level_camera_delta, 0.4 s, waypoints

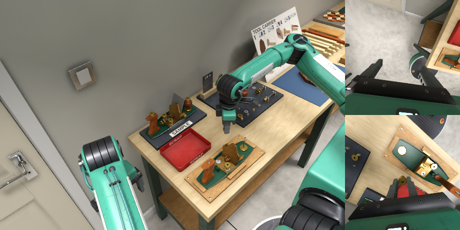R 155 759 708, 0 100 0, -7 0 -100, 24. L -189 634 337, 0 100 0, 72 0 70, 110. Base. Camera 894, -6 69 73, 100 9 0

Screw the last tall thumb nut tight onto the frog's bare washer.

R465525424500446501476 L500500500500500500500 B500500500
